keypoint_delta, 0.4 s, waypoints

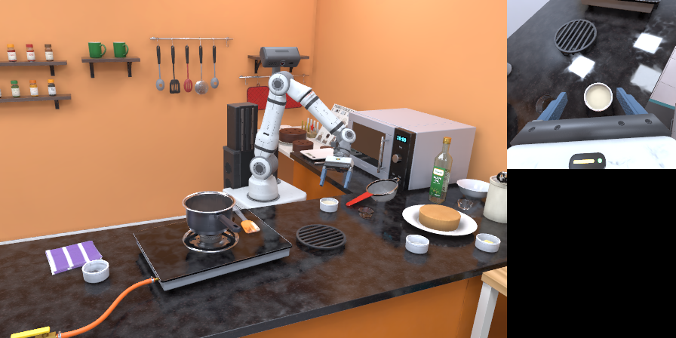R 345 633 1638, -28 74 -61, -86 9 51, 94. Base. Camera 740, 1 33 94, 100 -2 0

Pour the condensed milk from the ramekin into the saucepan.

R487525519524519522508503494 B500500500
